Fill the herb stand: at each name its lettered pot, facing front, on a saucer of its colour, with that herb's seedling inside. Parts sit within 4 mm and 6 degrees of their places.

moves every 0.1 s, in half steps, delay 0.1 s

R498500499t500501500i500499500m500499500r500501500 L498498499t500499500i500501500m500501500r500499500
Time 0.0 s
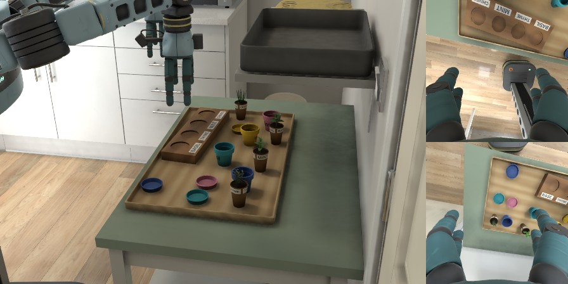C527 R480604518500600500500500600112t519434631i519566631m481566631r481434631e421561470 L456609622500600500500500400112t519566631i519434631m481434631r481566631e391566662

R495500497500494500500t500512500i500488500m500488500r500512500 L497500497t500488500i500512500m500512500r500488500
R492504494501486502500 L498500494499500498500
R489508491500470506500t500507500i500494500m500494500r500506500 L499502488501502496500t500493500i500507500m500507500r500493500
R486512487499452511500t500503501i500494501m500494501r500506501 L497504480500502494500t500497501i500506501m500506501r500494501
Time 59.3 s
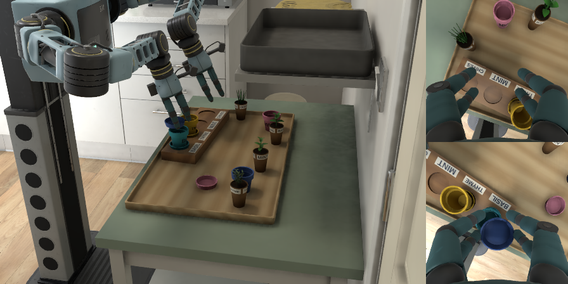C527 R474647580527596508529499404029t519475630i519521629m481534631r481467631e432587502 L498644622541591503508499400062t518539631i519461631m481461631r481539631e478570690

R539502630501484498500 L563500601499586490500e413518654
R539504630501484498500 L563500603498586492500e402526636
R541504628502484499500 L565502603498586492500
R541504628502484499500 L567504602495586491500
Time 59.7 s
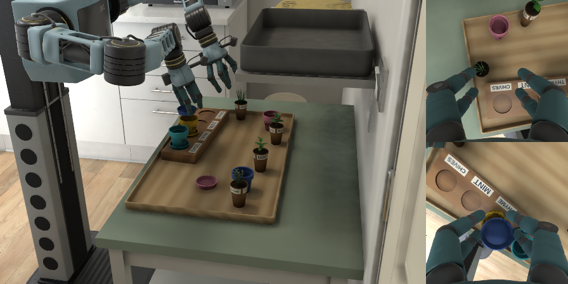C527 R481648604527596510539499408029t519475630i519521629m481534631r481467631e449589521 L509644640540589479456499410062t518539631i519461631m481461631r481539631e463573717

R542504625502484499500 L567506600494586491500
R542506623501484498500 L565508594494584491500
R541516620503484497500 L557516582494574491500
R536530610503486497500 L548522564494562493500
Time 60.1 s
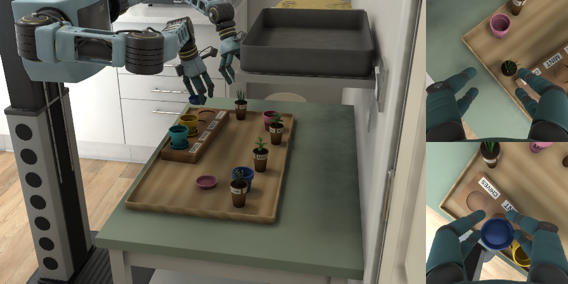C527 R488649627525596512547499412029t519475630i519521629m481534631r481467631e457590543 L520646658527587458417499444062t518539631i519461631m481461631r481539631e450579730

R527548586503488497500 L529526540496544495500
R520558557501490498500 L513524519497528497500
R510554528501492498500
R504540507 L498506499
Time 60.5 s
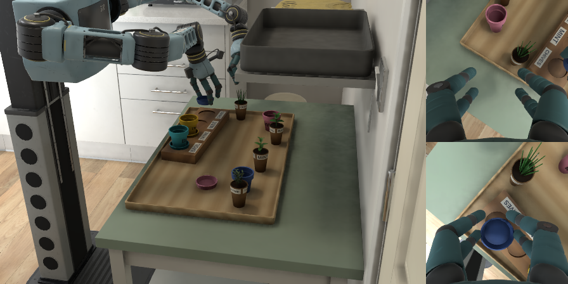C527 R492658642524596514554499416029t519475630i519521629m481534631r481467631e457594560 L525651665517584449406499467062t518539631i519461631m481461631r481539631e451581729

R500522500
R499510496
L498498499
hold
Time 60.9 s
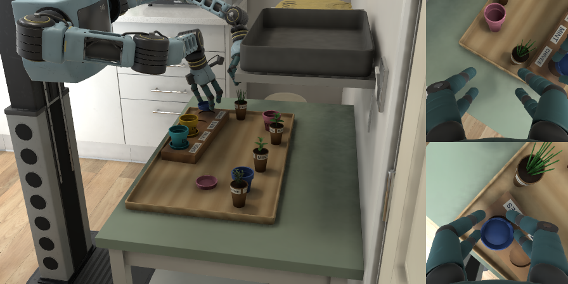C527 R493662643525596515555499416029t519475630i519521629m481534631r481467631e457597562 L525651665517584449405500468062t518539631i519461631m481461631r481539631e452581728

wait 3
R497498497 L497498497
R496498495 L495498495
hold
hold
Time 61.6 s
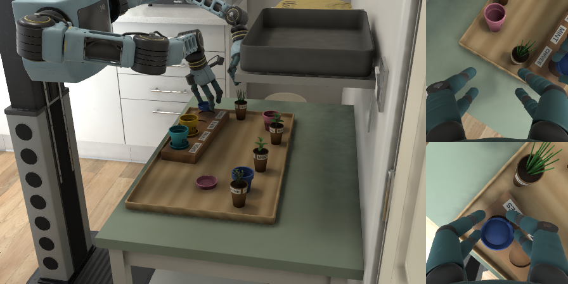C527 R493662643525596516555499416029t519475630i519521629m481534631r481467631e457597562 L525651665517584449405500468062t518539631i519461631m481461631r481539631e452581728

L498498499
hold
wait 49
R498510499
R498520499
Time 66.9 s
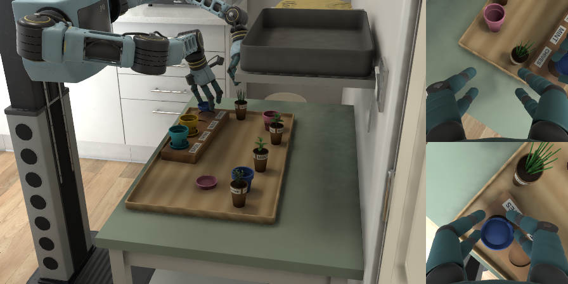C527 R493662642525596516555499416029t519475630i519521629m481534631r481467631e457597561 L525651665517584449405500468062t518539631i519461631m481461631r481539631e452581728

R498524499
R498520499
R498512499
hold
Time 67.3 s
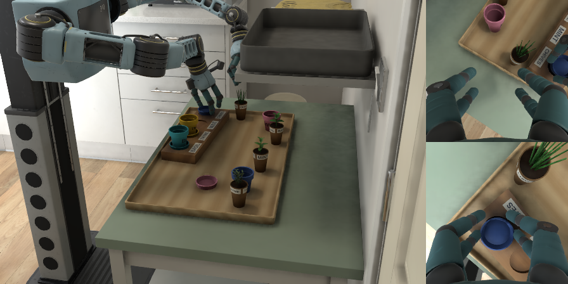C527 R493666642525596515555499416029t519475630i519521629m481534631r481467631e456599562 L525651665517584449405500468062t518539631i519461631m481461631r481539631e452581728

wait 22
R498500499
R498502499t500496500i500505501m500492499r500508499
Rt500489501i500513502m500501500r500499500
Rt500485501i500518502m500506500r500494500 L498496499
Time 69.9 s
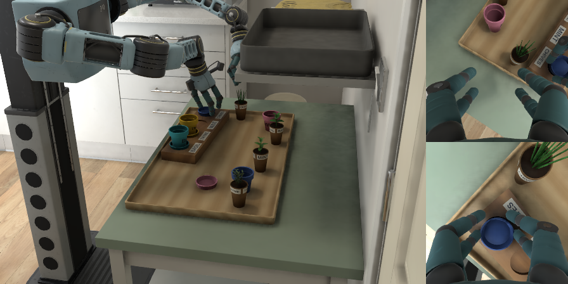C527 R493666642525596516555499416031t519475630i519522629m481534631r481467631e456599562 L525651665517584449405500468062t518539631i519461631m481461631r481539631e452581728

R498490499i500515501m500506500r500493500 L498488499
R495480497m500505500r500493500 L496478495
R488464487m500502500r500496500 L494466477
R476454473r500499500 L489460451
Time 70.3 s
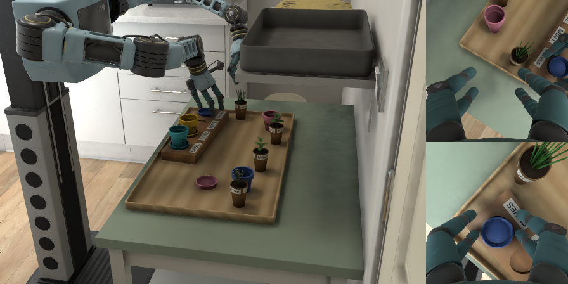C527 R493665642525596516555499416061t519461631i519538631m481539631r481461631e457598562 L525650664517584449405500468062t518539631i519461631m481461631r481539631e451581728

R460446451 L484462417e529474476
R442446433 L479472392e542472464
R430450419 L477482376
R425454413 L473488371
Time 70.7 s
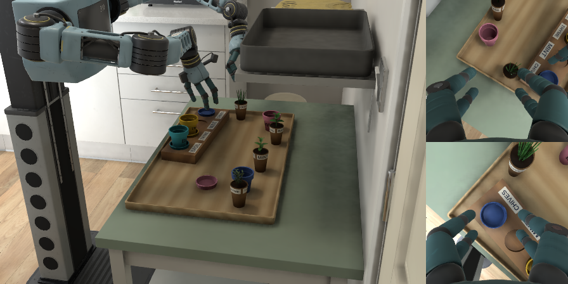C527 R487657635525595516555499416063t519460631i519539631m481540631r481459631e458594552 L524644652517585450405500467062t518539631i519461631m481461631r481539631e455577725

R422458411 L473490369
R422458411 L473492369e558474424
R422460411 L474492366e557472414
R425462415499500502500 L474492366e553472407
